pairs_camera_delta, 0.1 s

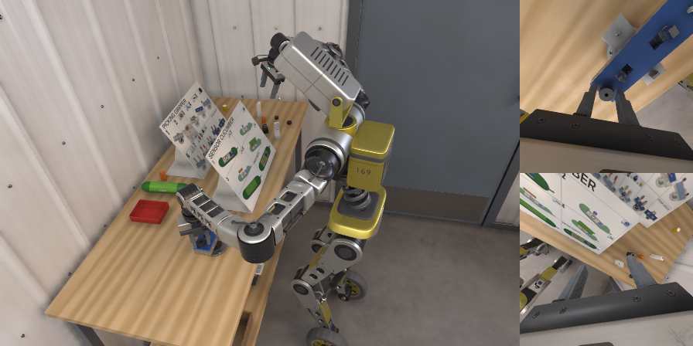R 33 -342 1512, -21 66 72, -50 -70 50, 70. L -193 228 1214, 7 77 63, 96 -22 16, 35. Base. Camera 1883, -7 -77 -63

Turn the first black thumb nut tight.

L: position x=+0 y=+0 z=+0 rotation rx=+0.0 ry=-0.1 rz=+0.0 grip=-35 | base forward=+0 left=+0 turn_left=+0.0
